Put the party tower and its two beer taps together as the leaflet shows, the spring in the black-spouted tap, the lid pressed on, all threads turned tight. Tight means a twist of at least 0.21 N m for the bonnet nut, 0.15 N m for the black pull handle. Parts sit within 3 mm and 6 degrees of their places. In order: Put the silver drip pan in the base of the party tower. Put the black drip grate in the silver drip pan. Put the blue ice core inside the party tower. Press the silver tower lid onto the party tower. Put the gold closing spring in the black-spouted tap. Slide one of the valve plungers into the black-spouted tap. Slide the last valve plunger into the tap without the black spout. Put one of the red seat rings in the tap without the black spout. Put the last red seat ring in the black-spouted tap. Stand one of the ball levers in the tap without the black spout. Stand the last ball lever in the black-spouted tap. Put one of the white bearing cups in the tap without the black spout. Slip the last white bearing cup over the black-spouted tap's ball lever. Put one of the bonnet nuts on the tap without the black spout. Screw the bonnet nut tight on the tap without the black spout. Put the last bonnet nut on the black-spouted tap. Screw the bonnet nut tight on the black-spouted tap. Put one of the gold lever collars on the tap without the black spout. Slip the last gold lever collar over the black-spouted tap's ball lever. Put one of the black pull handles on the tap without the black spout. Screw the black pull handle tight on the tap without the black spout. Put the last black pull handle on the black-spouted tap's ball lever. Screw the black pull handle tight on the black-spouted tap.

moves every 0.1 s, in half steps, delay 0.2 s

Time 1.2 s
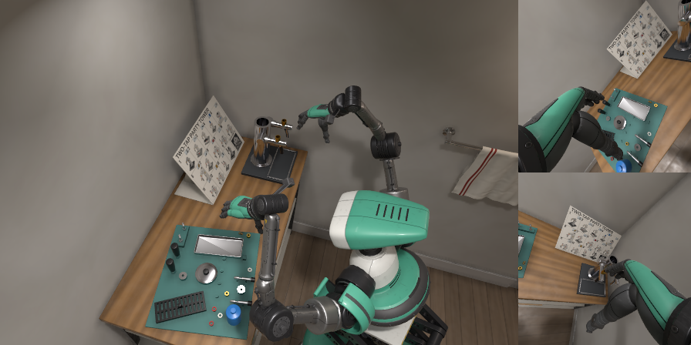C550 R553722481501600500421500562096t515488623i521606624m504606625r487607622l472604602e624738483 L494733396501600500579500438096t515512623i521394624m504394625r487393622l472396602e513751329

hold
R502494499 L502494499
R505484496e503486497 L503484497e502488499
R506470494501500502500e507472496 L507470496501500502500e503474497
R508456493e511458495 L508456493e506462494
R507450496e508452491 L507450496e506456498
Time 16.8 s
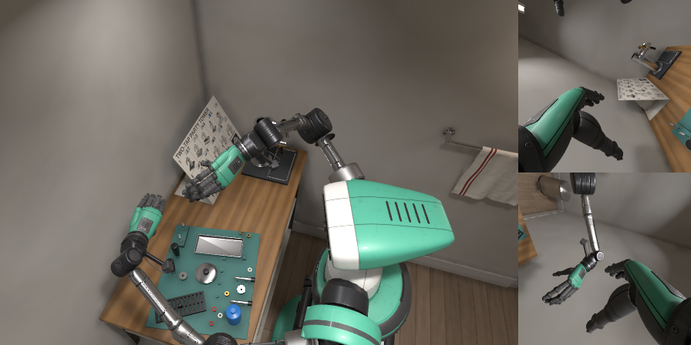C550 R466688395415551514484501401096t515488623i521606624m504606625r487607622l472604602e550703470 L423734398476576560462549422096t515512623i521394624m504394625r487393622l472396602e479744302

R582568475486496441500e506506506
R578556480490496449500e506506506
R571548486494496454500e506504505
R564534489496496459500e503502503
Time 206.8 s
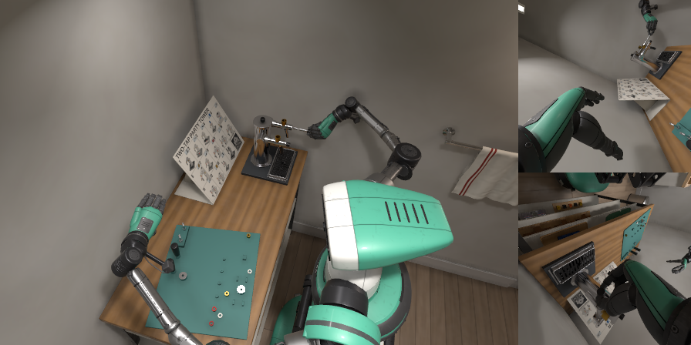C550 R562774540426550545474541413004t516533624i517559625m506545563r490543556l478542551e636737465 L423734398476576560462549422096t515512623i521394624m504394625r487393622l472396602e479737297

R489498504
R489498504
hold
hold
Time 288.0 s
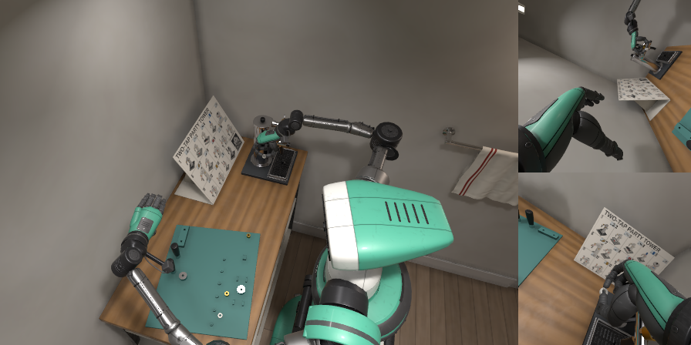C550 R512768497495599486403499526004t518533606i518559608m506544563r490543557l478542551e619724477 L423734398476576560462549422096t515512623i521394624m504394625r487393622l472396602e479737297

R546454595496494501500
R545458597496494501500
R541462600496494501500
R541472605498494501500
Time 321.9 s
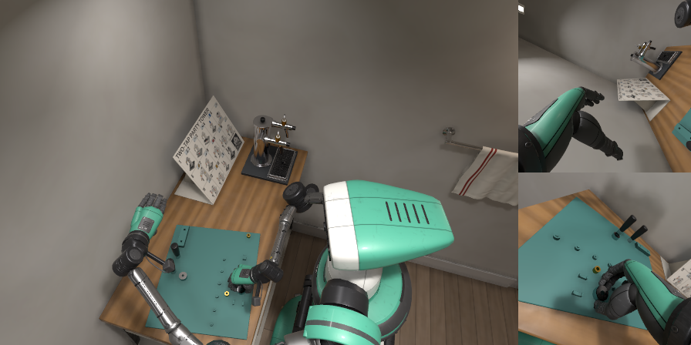C550 R490823378500600500405500531027t515523625i523566625m506564626r490541566l479539560e543778451 L424734398476576560461549422096t515512623i521394624m504394625r487393622l472396602e479737298

Rt501509498i500498499m500495498r500500499l500500499
Rt501515497i499496498m500493498r500500497l500500497
R500500500t501518496i499493498m500493498l501500497
R500490500r500500497
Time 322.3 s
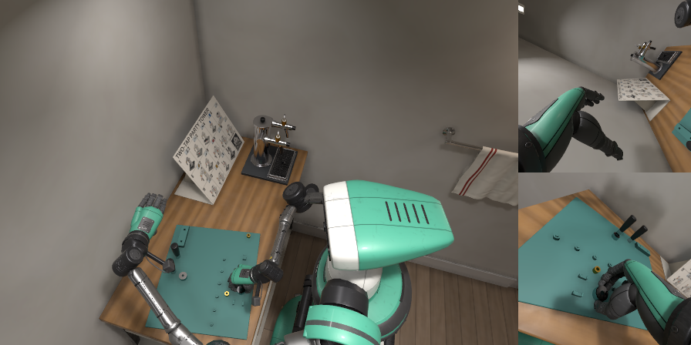C550 R490823378500600500405500531026t515523625i524565625m506563625r490541566l479539560e543778451 L424734398476576560461549422096t515512623i521394624m504394625r487393622l472396602e479737298

R500476500m500492497r500500497l501501497
R500468500t501513497i499494498m500493497
R500472500t501511498i499495499m500494498r500500497
R500484500r500500497l500500498
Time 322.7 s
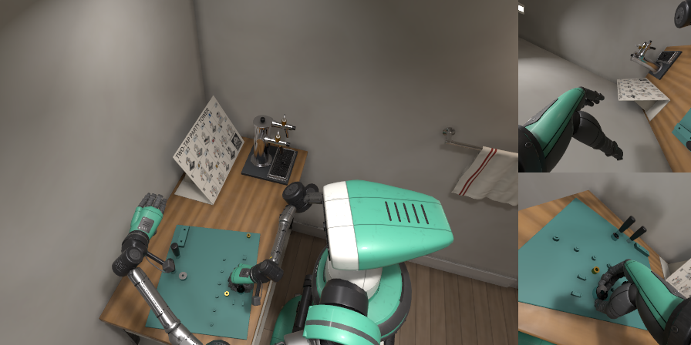C550 R490822378500600500405500531023t515525625i524565625m506563626r490540563l479539557e543778451 L423735398476576560461549422096t515512623i521394624m504394625r487393622l472396602e479737298

Rl500500498
Rr500501497l500500498
hold
R499498504l500501498
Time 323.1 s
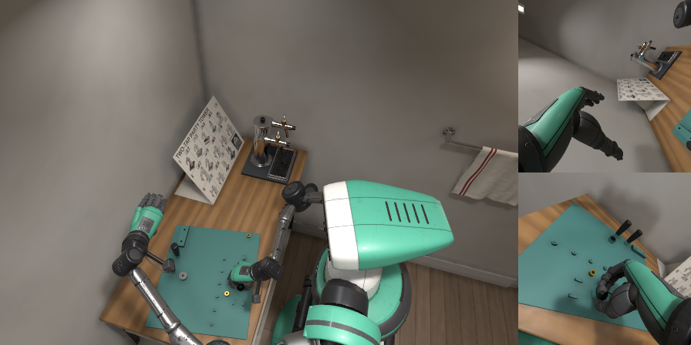C550 R489818378500600500405500531024t515525625i524565625m507563626r490540559l479540553e542777451 L424734398476576560461549422096t515512623i521394624m504394625r487393622l472396602e479737298

R494490523r499501498
R488482548e514478538
R482472577500502500500e524466557
R480464596e538458570
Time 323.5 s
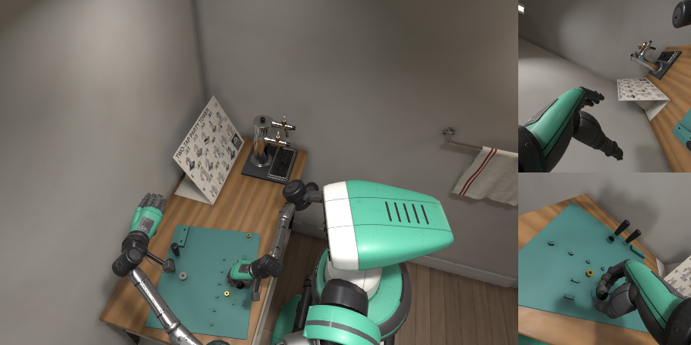C550 R489817381500600500405500531024t515525625i524565625m507563626r490542557l479541551e543776453 L423734398476576560461549422096t515512623i521394624m504394625r487393622l472396602e479737298

R482456606500502500500e550454573
R487454609500502500500i499493498m500498499r500501500l500501500e557450570
R494452609500504500500t501511497i499491497e562448565
R498450609t501509498m500498499e566444559
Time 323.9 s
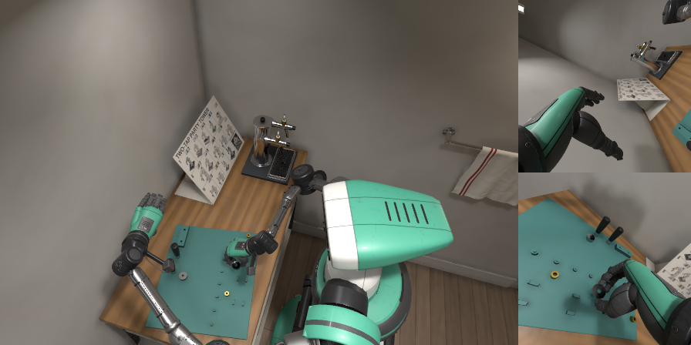C550 R485809401500600500405500532021t515527625i524566626m506559624r490542556l478541551e550768466 L423734398476576560461549422096t515512623i521394624m504394625r487393622l472396602e479737298

R504448608i499491498m500497500
R508448606500502500500t502504499i499493499m500499500
R513446605r500500501l501499501
R518444605500502500500
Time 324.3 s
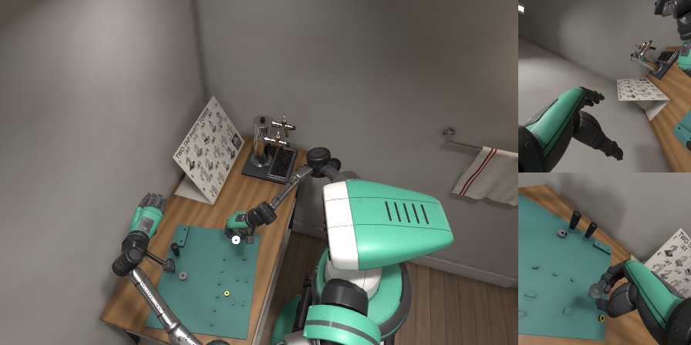C550 R485799423500600500406500533016t514529624i524565625m506556624r490543556l478542551e564757478 L423735398476576560461549422096t515512623i521394624m504394625r487393622l472396602e479737298

R521444602t502507499i499493498
R523444602502504499500t502509498m500499500
R527442601t502508499r500500499
R531442599t502506499i499494498m500501500
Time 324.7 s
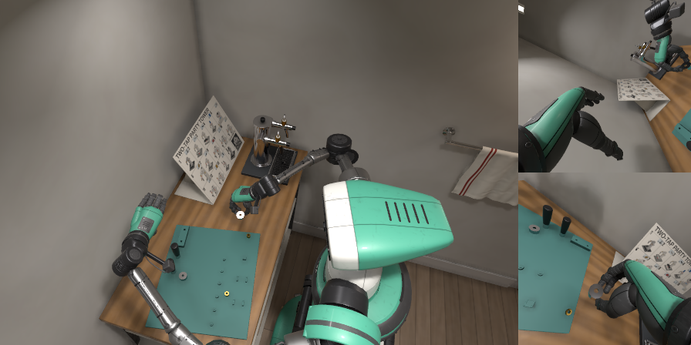C550 R489788444500600500406500534017t514528624i524564626m506556624r490543557l479541552e581745485 L424734398476576560461549422096t515512623i521394624m504394625r487393622l472396602e479737298

R535440598500502500500m500501500r500500501
R536440598r500500501
R538440597500502500500
R538442597500502500500
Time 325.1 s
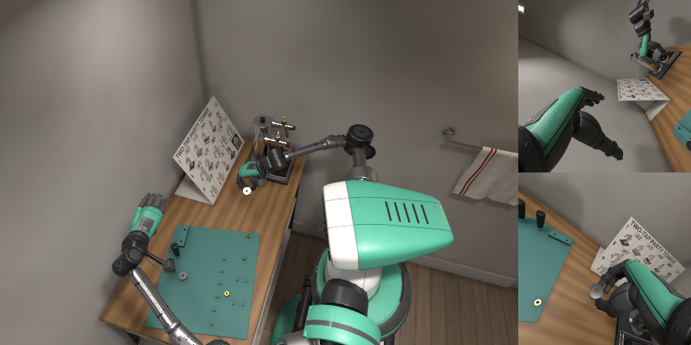C550 R495776465500600500407500536018t515528625i524564626m506557624r490542557l479541552e597734485 L423734398476576560461549422096t515512623i521394624m504394625r487393622l472396602e479737298

R540444596500504500500e551474482
R541446598t502507498i499493498m500499500e539482484
R543450598t502509498i499492498r500500499e533488486
R543452600500502500500t502510497m500498499r500501499
